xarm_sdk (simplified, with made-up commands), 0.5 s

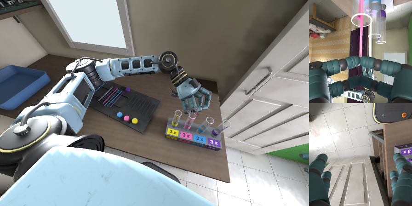R 327 -385 251, 0 0 -100, 0 100 0, 112, tips 19 -66 131, 19 66 131, -19 66 131, -19 -66 131. L 380 -46 239, -29 -83 -48, 95 -32 -3, 0, tips 19 6 110, 19 -7 110, -19 -6 109, -19 5 108. Base. Head 26 53. Camera 119 32 562, 53 26 -80, 44 -90 0
right.set_servo_cartesian([327.1, -385.1, 250.7, 179.9, -0.1, -180.0])
right.set_gripper_position(850)
right.move_thumb(18.6, -65.8, 131.2)
right.move_index(18.6, 65.7, 131.2)
right.move_middle(-18.6, 65.7, 131.2)
right.move_ring(-18.6, -65.7, 131.2)
left.set_servo_cartesian([380.1, -45.6, 238.8, -176.9, 61.4, 74.0])
left.set_gripper_position(0)
left.move_thumb(18.6, 6.1, 109.5)
left.move_index(18.6, -6.8, 109.9)
left.move_middle(-18.6, -5.6, 108.8)
left.move_ring(-18.6, 5.3, 108.5)
base.move(0.0, 0.0, 0.0)
head.move(26.0, 53.4)

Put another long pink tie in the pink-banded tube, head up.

right.set_servo_cartesian([327.2, -385.3, 250.6, 179.9, -0.1, -180.0])
left.set_servo_cartesian([383.8, -35.6, 194.9, -174.0, 61.1, 76.6])
left.move_thumb(18.5, 0.8, 105.5)
left.move_index(18.6, 2.1, 102.6)
left.move_middle(-18.6, 1.5, 103.6)
left.move_ring(-18.6, -2.1, 103.3)
base.move(0.0, -0.2, 0.0)
